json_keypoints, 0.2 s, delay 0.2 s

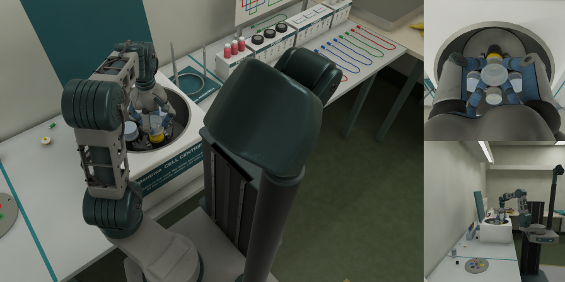R -150 -405 253, 0 0 -100, 71 -70 0, 50, tips 0 -34 156, 34 0 157, 0 35 157, -35 0 157. Base. Camera 160 301 1053, -39 -50 -77, -78 62 -1
{"arm": {"points": [-149.9, -405.5, 373.4, -175.0, -380.9, 253.5, -125.2, -429.6, 253.3], "thumb": [0.0, -33.7, 156.5], "index": [33.9, 0.0, 156.9], "middle": [0.0, 34.9, 157.1], "ring": [-34.8, 0.0, 156.9]}, "base": [0.0, 0.0, 0.000]}

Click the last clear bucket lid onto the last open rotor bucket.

{"arm": {"points": [-148.2, -403.8, 368.5, -168.1, -384.3, 248.6, -128.9, -422.6, 248.4], "thumb": [0.0, -13.3, 148.0], "index": [1.0, 0.0, 140.9], "middle": [0.0, 1.6, 140.2], "ring": [-1.9, 0.0, 140.9]}}
